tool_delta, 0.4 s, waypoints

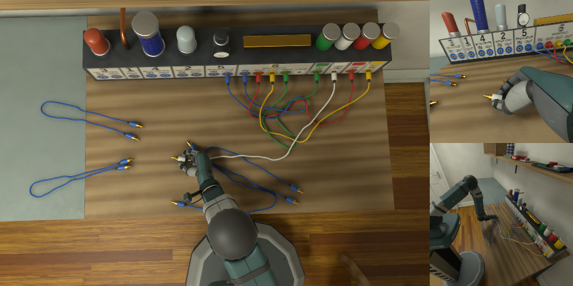R -94 1264 112, -70 67 24, 31 -1 95, 3, tips 16 35 123, 17 60 124, 7 45 63. Base. Camera 1276, 1 99 13, 100 -1 0

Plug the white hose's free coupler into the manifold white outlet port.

R519524452497501515497t500507497i500492497m500500500 B500500500
